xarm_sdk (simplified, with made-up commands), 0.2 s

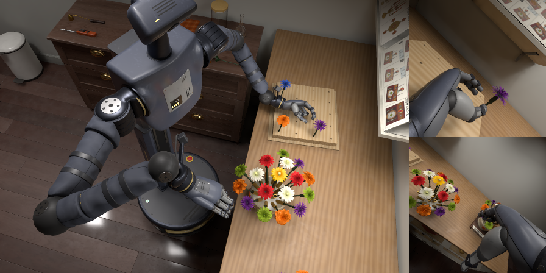R 442 -220 1238, 0 -1 -100, 87 49 0, 96, tips 15 -12 123, 21 106 124, 4 106 125, -13 107 122, -28 104 102. L 457 481 906, 93 -34 -15, -35 -94 -4, 28, tips 15 -25 124, 24 -68 125, 6 -68 125, -10 -40 66, -21 -39 59. Base. Camera 649 -461 2076, -36 40 -84, 76 66 -1
right.set_servo_cartesian([442.1, -220.1, 1238.3, -179.8, 0.3, 119.6])
right.set_gripper_position(850)
right.move_thumb(15.0, -12.1, 123.1)
right.move_index(21.1, 105.7, 124.2)
right.move_middle(4.0, 106.3, 125.3)
right.move_ring(-12.5, 106.7, 121.6)
right.move_little(-28.1, 104.4, 102.2)
left.set_servo_cartesian([457.1, 480.9, 906.3, -165.2, -81.1, -35.1])
left.set_gripper_position(245)
left.move_thumb(14.6, -25.5, 124.3)
left.move_index(23.6, -67.9, 125.3)
left.move_middle(6.4, -68.4, 125.2)
left.move_ring(-9.6, -40.2, 66.1)
left.move_little(-21.1, -39.3, 59.1)
base.move(0.0, 0.0, 0.0)

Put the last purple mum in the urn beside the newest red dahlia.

right.set_servo_cartesian([441.8, -220.3, 1238.3, -179.9, 0.3, 119.6])
right.move_thumb(14.9, -12.0, 123.1)
left.set_servo_cartesian([457.3, 483.8, 900.2, -166.8, -80.6, -33.3])
left.set_gripper_position(247)
left.move_thumb(14.8, -25.3, 124.3)
left.move_index(23.6, -68.0, 125.3)
left.move_middle(6.7, -68.6, 125.2)
left.move_ring(-9.7, -40.2, 66.3)
left.move_little(-20.9, -39.9, 58.4)
